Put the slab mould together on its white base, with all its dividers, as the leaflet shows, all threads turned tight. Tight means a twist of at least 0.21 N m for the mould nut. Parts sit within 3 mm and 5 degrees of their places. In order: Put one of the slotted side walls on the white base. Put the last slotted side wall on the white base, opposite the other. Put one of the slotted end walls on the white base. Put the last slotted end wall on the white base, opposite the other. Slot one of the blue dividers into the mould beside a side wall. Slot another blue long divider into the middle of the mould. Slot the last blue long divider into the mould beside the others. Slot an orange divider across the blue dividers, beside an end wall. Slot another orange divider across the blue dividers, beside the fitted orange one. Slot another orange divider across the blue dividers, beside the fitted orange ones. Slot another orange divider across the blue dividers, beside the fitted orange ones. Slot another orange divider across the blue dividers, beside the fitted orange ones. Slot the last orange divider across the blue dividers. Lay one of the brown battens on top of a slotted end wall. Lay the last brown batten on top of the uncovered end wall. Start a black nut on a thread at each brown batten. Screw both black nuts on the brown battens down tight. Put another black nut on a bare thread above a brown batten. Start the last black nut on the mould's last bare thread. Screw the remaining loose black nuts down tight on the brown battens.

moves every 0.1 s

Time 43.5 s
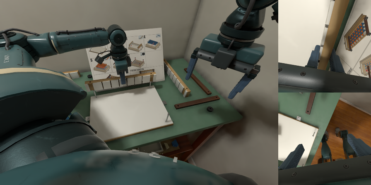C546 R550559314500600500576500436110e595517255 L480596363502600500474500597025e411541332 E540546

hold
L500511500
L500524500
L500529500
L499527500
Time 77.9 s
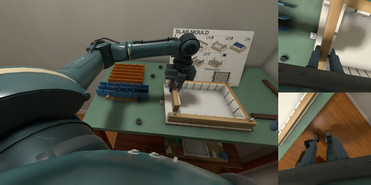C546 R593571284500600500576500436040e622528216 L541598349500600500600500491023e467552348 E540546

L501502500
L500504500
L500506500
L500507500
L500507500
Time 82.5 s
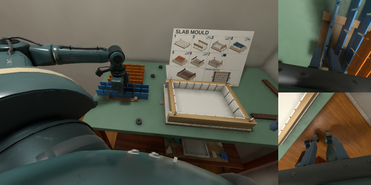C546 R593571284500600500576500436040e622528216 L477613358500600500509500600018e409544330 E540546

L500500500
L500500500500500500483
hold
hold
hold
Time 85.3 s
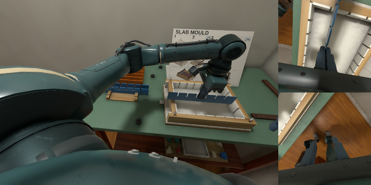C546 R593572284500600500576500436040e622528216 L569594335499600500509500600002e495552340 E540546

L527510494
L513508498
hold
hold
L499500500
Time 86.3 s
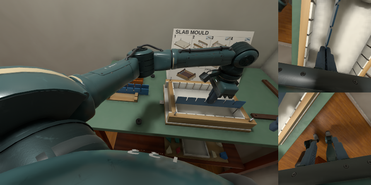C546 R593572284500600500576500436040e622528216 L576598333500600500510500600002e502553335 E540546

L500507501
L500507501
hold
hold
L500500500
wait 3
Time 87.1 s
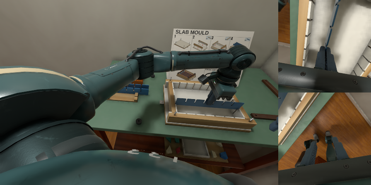C546 R593572284500600500576500436040e622528216 L576601333500600500510500600002e502554335 E540546

L500509500
L500517500e498504500
L500519500
L500516500
L500513499
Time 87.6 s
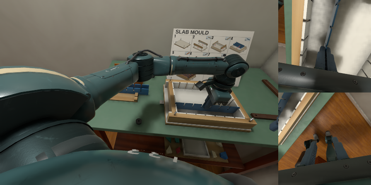C546 R593572284500600500576500436040e622528216 L576609333500600500510500600002e501556335 E540546

L500508500
L500504500
hold
hold
L500501500500500500515
hold
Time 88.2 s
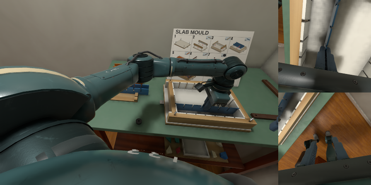C546 R593572284500600500576500436040e622528216 L576610333500600501510499600005e501557335 E540546

hold
hold
L498490501
L495473502
L481470507
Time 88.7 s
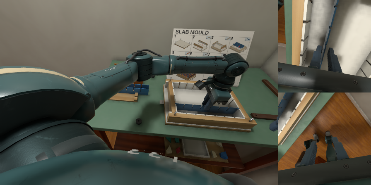C546 R592572284500600500576500436040e622528216 L575605334500600501509499600017e500555336 E540546

L460483513
L445496519500500500500
L441500520
L442500519e440498516
L441501520
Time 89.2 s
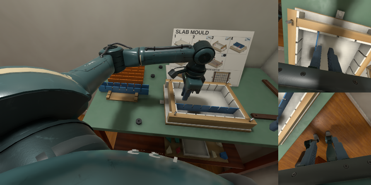C546 R593572284500600500576500436040e622528216 L549601343501600501510499600017e474555346 E540546

L440501521
L441501520
L441501520
L441501519
L441501519
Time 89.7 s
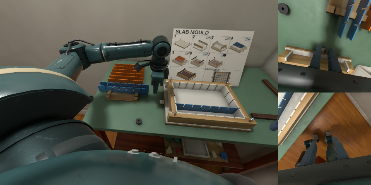C546 R593571284500600500576500436040e622528216 L516601353501600501510499600017e442553346 E540546

L441500520
L442500520
L442501520
L448501518
L458500514
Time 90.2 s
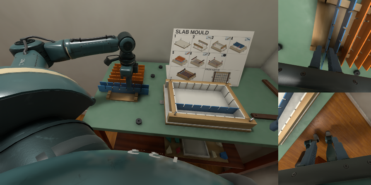C546 R593571284500600500576500436040e622528216 L486601364501600500510500600017e416546335 E540546

L473500509
L488500504
hold
hold
hold
hold
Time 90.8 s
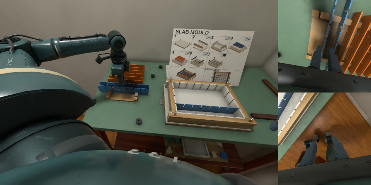C546 R593571284500600500576500436040e622528216 L478601366501600500510500600017e411544332 E540546

L500512501
L500524501
L500527500
L500523500
L500514499
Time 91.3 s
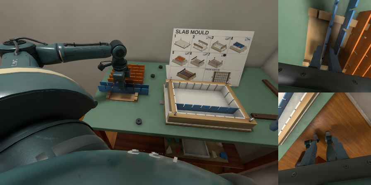C546 R593571284500600500576500436040e622528216 L478611366500600500509500600017e412546332 E540546

hold
hold
L500499500500500500483
hold
hold
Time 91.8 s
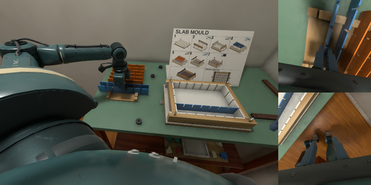C546 R593571284500600500576500436040e622528216 L478612366500600500510500600004e412546332 E540546

hold
hold
hold
L500480501
L503460500
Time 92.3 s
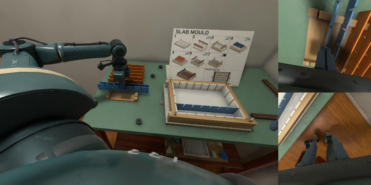C546 R593571284500600500576500436040e622528216 L478607366500600500510500600002e412546332 E540546

L518455496e509494508
L536464493
L551479491
L560494488
L564500486
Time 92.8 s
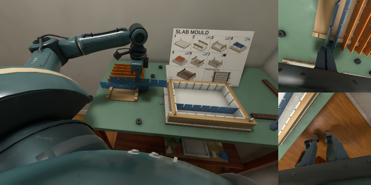C546 R593571284500600500576500436040e622528216 L502594361500600500510500600002e427548342 E540546

L565500486
L564500486
L564500487
L564501487e561502504
L563501486e561499499
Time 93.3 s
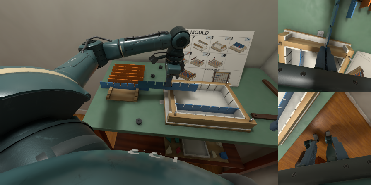C546 R593572284500600500576500436040e622528216 L537594354500600500510500600002e460552348 E540546

L563500486e561497494
L565500487
L564500487
L561501487
L549505490
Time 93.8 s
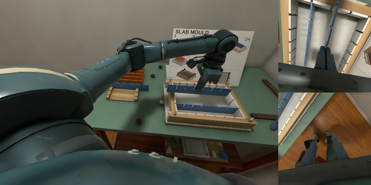C546 R592571284500600500576500436040e622528216 L571594347499600500510500600002e494550340 E540546

L536508493
L518507497
L505503500
hold
hold
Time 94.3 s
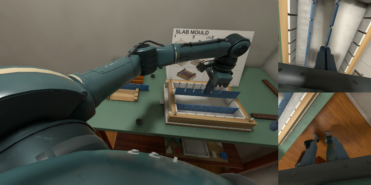C546 R593571284500600500576500436040e622528216 L578596346500600501510499600002e504550335 E540546

L500500500
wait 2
L500502500
L501504500
L501506500
L500506500
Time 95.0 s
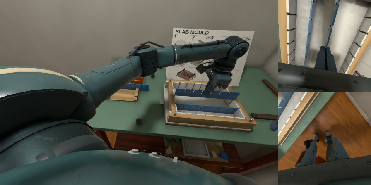C546 R593571284500600500576500436040e622528216 L578598346500600501510499600002e504550335 E540546

L500507500
L500506500
L500503500
hold
hold
L500508500
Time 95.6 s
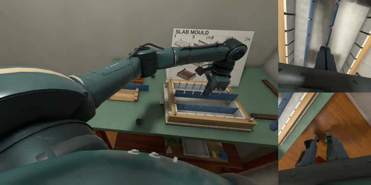C546 R593571284500600500576500436040e622528216 L578600346500600501510499600002e504552335 E540546

L500517500
L500520500
L500517500
L500513500
L500508500
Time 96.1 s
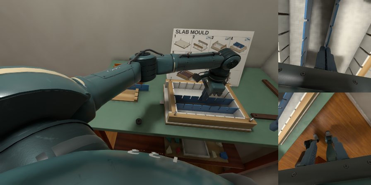C546 R593571284500600500576500436040e622528216 L578609346500600501510499600002e504556333 E540546

L500503500
hold
hold
L500502500500500500515
hold
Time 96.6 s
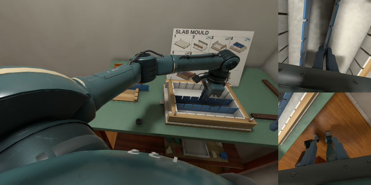C546 R593571284500600500576500436040e622528216 L578610346500600501510499600013e504556333 E540546

L500500500
hold
L497490501
L491475503e491486510
L477471507
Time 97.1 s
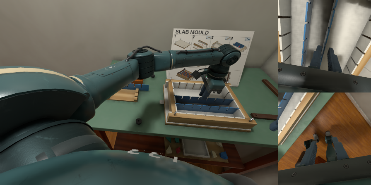C546 R592572284500600500576500436040e622528216 L575603347500600501510499600017e502554335 E540546

L459482512
L446494517
L441499518
L440501517
L440501517
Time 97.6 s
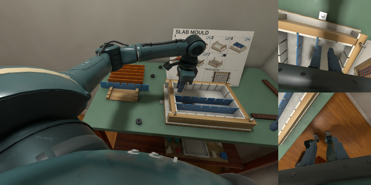C546 R593572284500600500576500436040e622528216 L546601355501600501510499600017e474555346 E540546

L440501517e441498506
L442501517e444494502
L441501517
L441501517
L442500517
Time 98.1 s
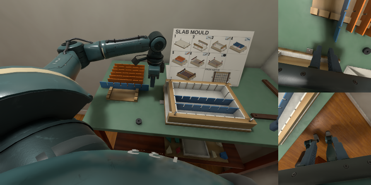C546 R593571284500600500576500436040e622528216 L514601364501600501510499600017e444552346 E540546

L442501517
L442500517
L442501516
L447500515
L459500512
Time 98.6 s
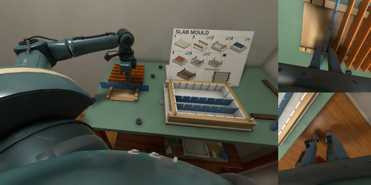C546 R593571284500600500576500436040e622528216 L484601373501600501510499600017e419547337 E540546

L473500508
L489501503
hold
hold
L500500500
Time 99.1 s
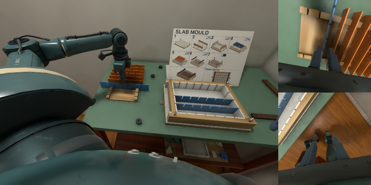C546 R593571284500600500576500436040e622528216 L479601374501600500510499600017e415546335 E540546

L500506501
L500517501
L501525500
L500526500
L500519500
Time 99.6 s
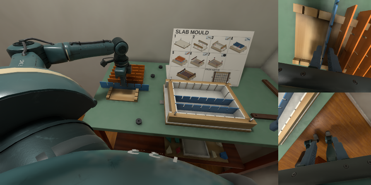C546 R593571284500600500576500436040e622528216 L479612374500600500510500600017e416548335 E540546

hold
hold
L500500500
L500500500500500500483
hold
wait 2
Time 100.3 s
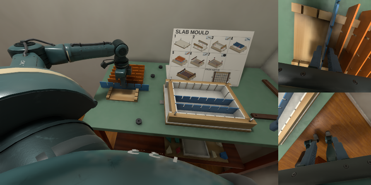C546 R593571284500600500576500436040e622528216 L479613374500600500510500600015e416548335 E540546

hold
hold
hold
hold
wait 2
R493500492 L503482499
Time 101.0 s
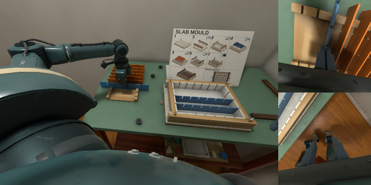C546 R592571284500600500576500436040e622528216 L479612374500600500510500600002e416548335 E540546

R487500485 L509465496
R486500483 L522459488e511493508
R488500486 L534463482
R494500492 L534472483499500501500
L527481487
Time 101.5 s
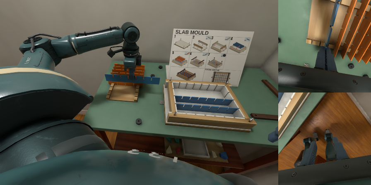C546 R587572277500600500576500436040e623528213 L493594367500600500510500600002e422547339 E540546

R500500500 L515490492
hold
L500500500
hold
hold
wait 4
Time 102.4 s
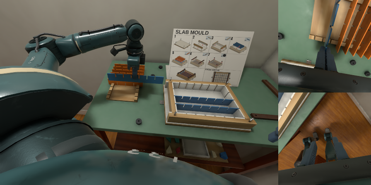C546 R587572277500600500576500436040e623528212 L495592366500600500510500600002e425547341 E540546

B504499502
B516495510
B531491521
B543488529
B548486531
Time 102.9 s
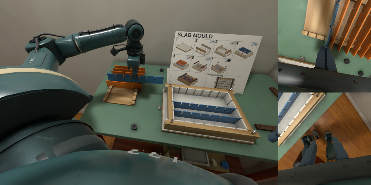C546 R587572277500600500576500436040e620528209 L495592366500600500510500600002e424547340 E540546

B544487529
B533490523
L499500499 B518495513
hold
hold
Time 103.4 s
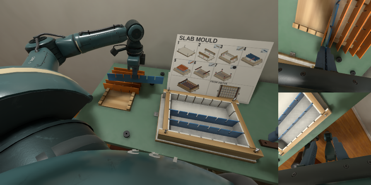C546 R587572277500600500576500436040e623528213 L495592366500600500509500600002e425547341 E540546

hold
hold
hold
hold
L502498499
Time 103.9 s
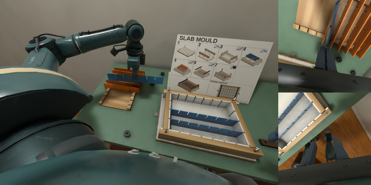C546 R587572277500600500576500436040e623528213 L495592366500600500510500600002e425547341 E540546

L512488495
L524480490500501500500
L540484483500502500500
L552495477500503500500
L557500476500503500500
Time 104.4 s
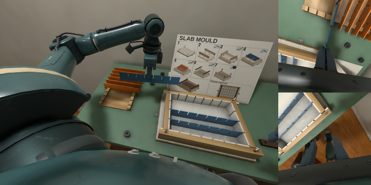C546 R587572277500600500576500436040e623528212 L515586358499600500513500599002e440548346 E540546

L557500476500502500500
L558500475500502499500e555502505
L557500475500503499500e554499501
L557500475500503499500e555497497
L558500475501503499500e557498492
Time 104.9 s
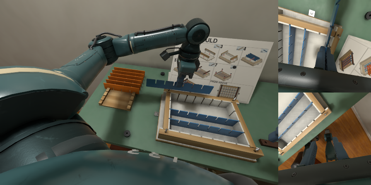C546 R587572277500600500576500436040e623528212 L546586344500600500518500598002e470549348 E540546

L558500475501503499500
L555502476500503500500
L545509480500502500500
L532517486
L518523493500501499500
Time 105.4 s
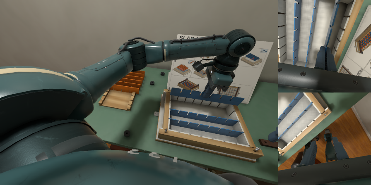C546 R587572277500600500576500436040e623528213 L570591334499600501521500598002e496549340 E540546

L506525497
L501517499
hold
hold
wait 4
L499499500
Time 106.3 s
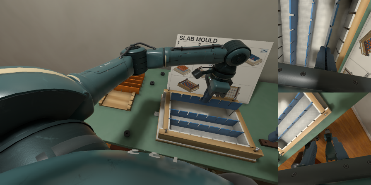C546 R587572277500600500576500436040e623528212 L571597334500600501522500598002e497553339 E540546

hold
hold
hold
L501502500
L501504500
L500505500
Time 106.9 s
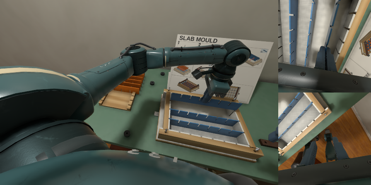C546 R587572277500600500576500436040e623528212 L571597334500600501522500598002e497553339 E540546

L500506500
L500507500
L500507500
L500505500
hold
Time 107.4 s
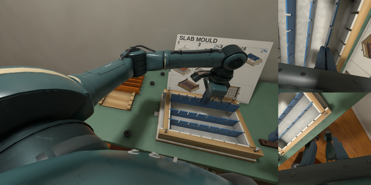C546 R587572277500600500576500436040e623528212 L571601334500600501522500598002e496555338 E540546

hold
hold
L500508500
L500517500
L500520500
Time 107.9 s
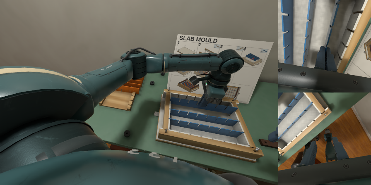C546 R587572277500600500576500436040e623528212 L571605334500600501522500598002e496556338 E540546

L500517500
L500512499
L500508499
L500504500
hold
hold
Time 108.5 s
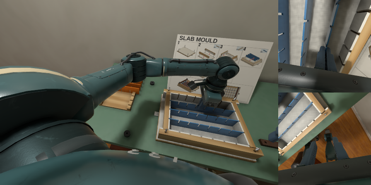C546 R587572277500600500576500436040e623528213 L571610334500600501522499598002e496559337 E540546

L500501500500500500515
Le499497501
hold
hold
hold
hold
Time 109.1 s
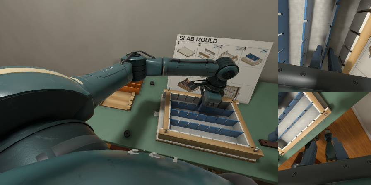C546 R587572277500600500576500436040e623528213 L571610334500600501522499598017e496559338 E540546

L499489501
L499470501
L492461508
L477467522
L463479535
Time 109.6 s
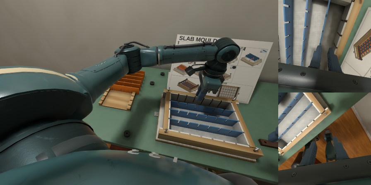C546 R587572277500600500576500436040e623528213 L564596340500600501522499598017e491553341 E540546

L456492541
L454498542500500500500e455497514
L454500542e455495511
L454500543
L454501543
